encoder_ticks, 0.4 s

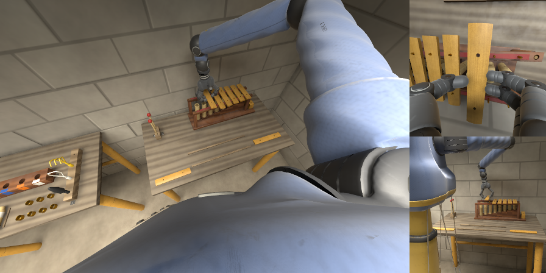R joints 98 30 -120 89 -71 1 55, 829 -255 240, 1 -16 -99, -7 98 -16, 32, tips 0 -29 159, 15 26 159, -15 25 160. Torso joints 908. Base. Head -16 58. Camera 125 -26 929, 50 -14 -85, -28 -96 0
3159,2389,678,3066,1237,2059,2670,32,0,-29,159,15,26,159,-15,25,160,908,0,0,2048,1866,2711

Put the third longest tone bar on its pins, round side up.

3151,2401,668,3045,1251,2054,2641,17,0,-17,153,15,18,157,-15,18,157,910,0,0,2048,1866,2711
